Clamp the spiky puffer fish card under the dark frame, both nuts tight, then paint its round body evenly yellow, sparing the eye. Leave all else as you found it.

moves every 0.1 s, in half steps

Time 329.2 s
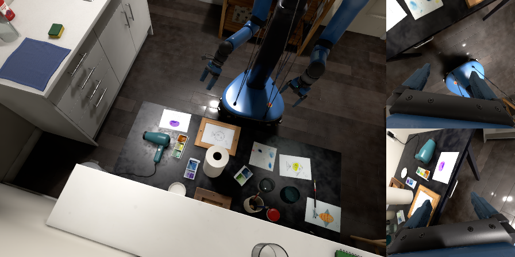C566 R520774440455574450468539586094e600736529 L636767411479597490443496582094e687736481

hold
R500500500488520486500 L500500500494526498500
R500500500468552464500 L500500500486566494500
R500498500455574451500 L500500500482592490500
R500498500451578447500 L500500500480598490500
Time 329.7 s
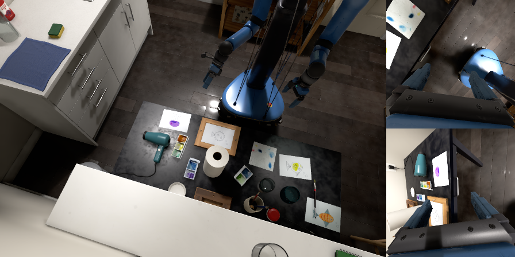C566 R520774440455574450517562576094e600736529 L635767411479597491491508599094e687736481

R500498500451578447500 L500500500478598490500
R500500500451578447500 L500498502478598490500
R500500500451578447500 L500498502480598490500
R500500500453578445500 L500500500480598490500
R490488494463566456500 L500500500480598490500
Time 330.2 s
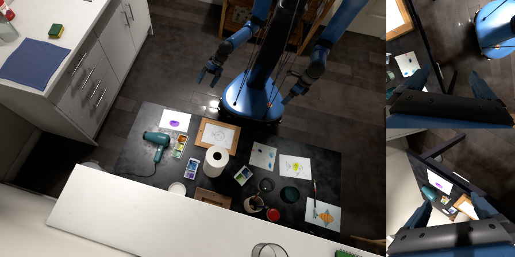C566 R520774440455574450583556508094e600736529 L635767411479597490575522563094e687736481

R472466482478546476500 L500500500480598490500
R464456478486532488500 L500500500478600490500
R464454480488526490500 L500500500478600490500
R470458488484524494500 L500500500480598490500
R476460498480522496500 L500498500480598490500
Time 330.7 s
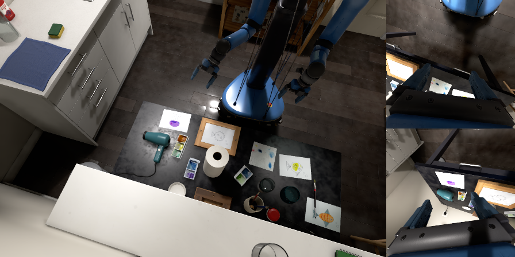C566 R511763435448571452586545474094e594737522 L635767411479597491594517472094e687736481

R482460506476520498500 L502498500480598490500
R484460512476520500500 L502498502478598490500
R488472512482514500500 L500500502478598490500
R494488506492506500500 L500500500480598490500
L520496498480576486500
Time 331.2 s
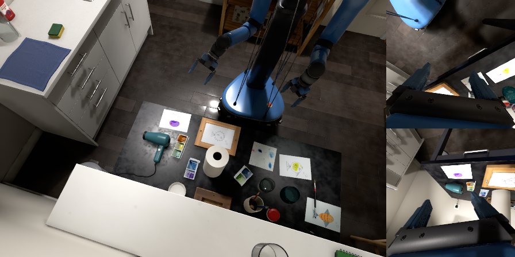C566 R508755438443564449582539458094e595737523 L636766411480597490535498406094e687736481

R500500498 L550488495480542480500
L570482495478520476500
L576478495478514476500
L576478495478512476500
L574478493478512476500
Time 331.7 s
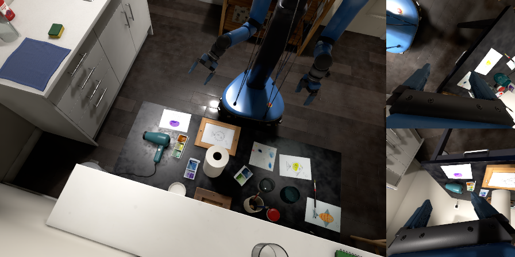C566 R508755437443564449582539458094e595737523 L655761410497596472513473405094e692737488

L572478493476514476500
L572478493476514476500
L572478493478512476500
L572478493478512476500
L572478493478512476500
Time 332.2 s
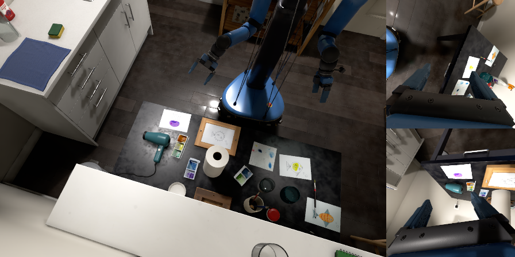C566 R508756437443564449582539458094e595737523 L675755408513587452493452412094e699737500

L572476493478512476500
L570476493476514476500
L570476495476514474500
L570474495478512476500
L568474493478512476500
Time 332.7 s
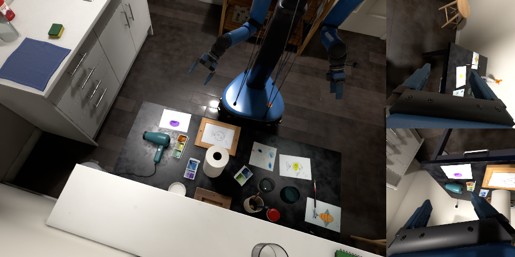C566 R508755437443564449582539458094e595737523 L695748406523570432470439427094e702734516

L550482495482508482500
L524492498492504492500
hold
hold
hold
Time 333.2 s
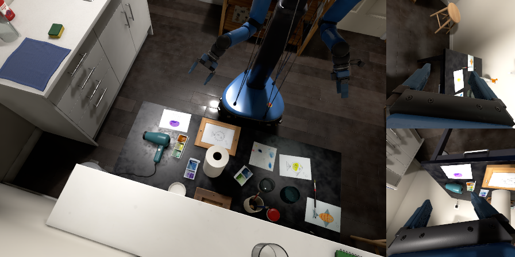C566 R508756437443564449582539458094e595737523 L699747405525565428464437431094e701733522

hold
hold
B501499499
B504497498
B507493496
B511489493
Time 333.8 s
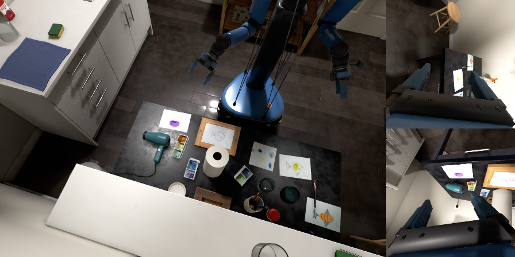C566 R506755437442564449581540457094e594737523 L698747404524565428464437432094e700733521

B515486490
B519483488
B522479486
B524476484
B527474482
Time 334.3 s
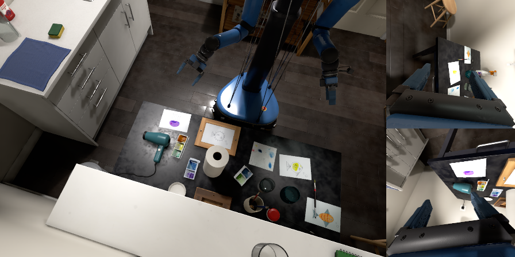C566 R491755436440564452579540454094e581737517 L681747395521565427461437433094e687733510

B530472481
B532469479
B534466478
B537464476
B539462475
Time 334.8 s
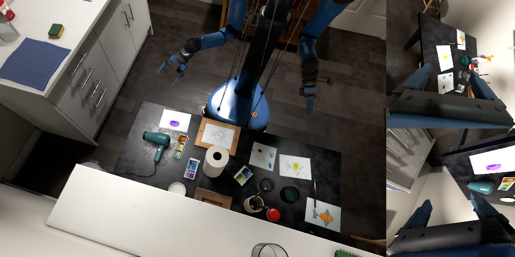C566 R461755436436564457575540447094e559737509 L646747378514565425455437437094e664733494

B540461474
B541459473
B542459472
B543458472
B543458472
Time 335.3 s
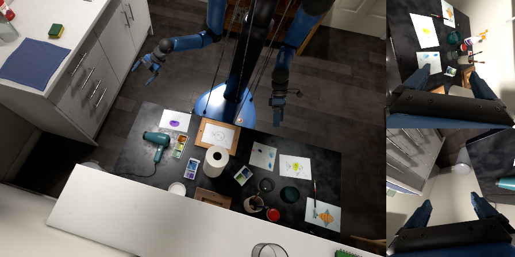C566 R425755440432564464569539439094e530737502 L603747363507565424449437442094e633733476

B543457471
B543457471
B542458472
B542459473
B541461474
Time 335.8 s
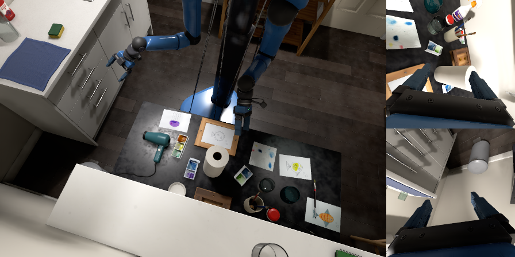C566 R388756447429564472562539432094e500737498 L557747351498565424443437448094e599733460

B539462475
B537464475
B536465476
B534468478
B531470480
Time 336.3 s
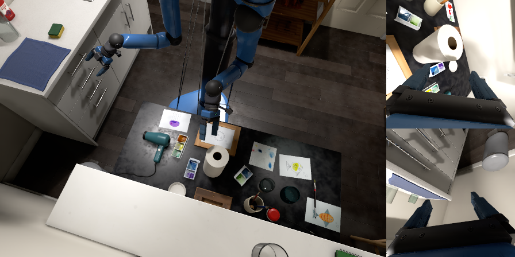C566 R358756457426564479556539427094e474737497 L517747346491565424438437453094e569733450

B528472482
B525475484
B523479485
B520482487
B516485490
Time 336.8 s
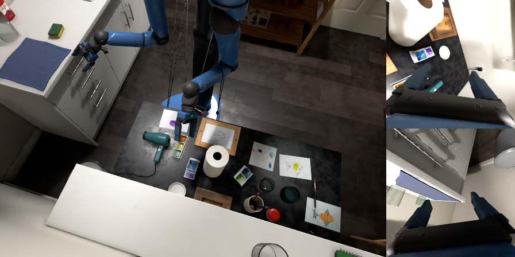C566 R339756464425564483551539424094e456737498 L492747344487565425435437457094e549733445

B512488492
B509491494
B506495496
hold
hold
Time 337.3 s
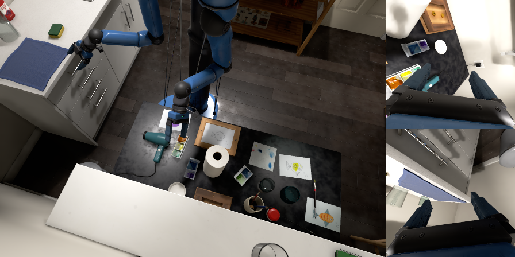C566 R332756468425564485549539422094e451737498 L481747344485565425434437459094e542733444

hold
hold
hold
hold
hold
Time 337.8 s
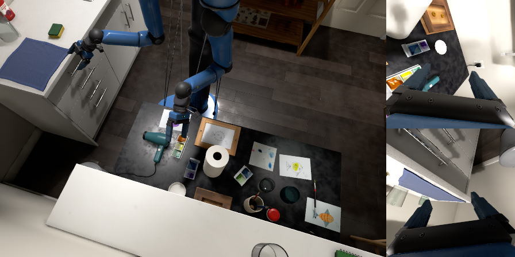C566 R332756467425564485549539423094e451737498 L482747344485565425434437459094e542733444

hold
hold
R502500500
R500510500e500510500 L500510500e500510500
R500524500e500524500 L500524500e500524500
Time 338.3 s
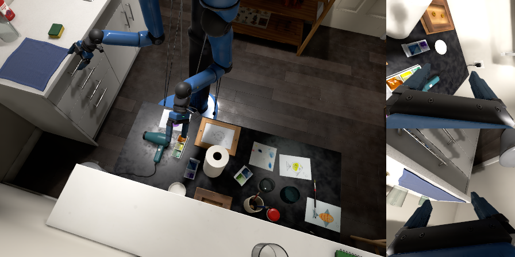C566 R332756467425564485549539423094e451738498 L482748344485565425435437458094e542733444

R498538500e500536500 L500538500e500536500
R500548500e502540500 L500548500e502540502
R500550500e502542500 L500550500e502540502
R500542500e500540500 L500542500e500540500
R500538500e500540500 L500540500e500540500
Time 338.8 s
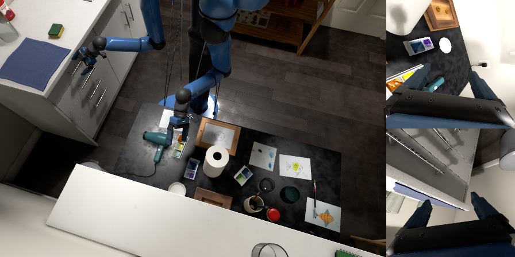C566 R332769467425564485549539423094e451749498 L482760344485565425435437458094e543744444

R500540500e500540500 L500540500e500540500
R500540500e500540500 L500538502e500540500
R500538500e500540500 L500538500e500540500
R500534500e500540500 L500536500e500540500
R500524500e498540500 L500526500e496542496
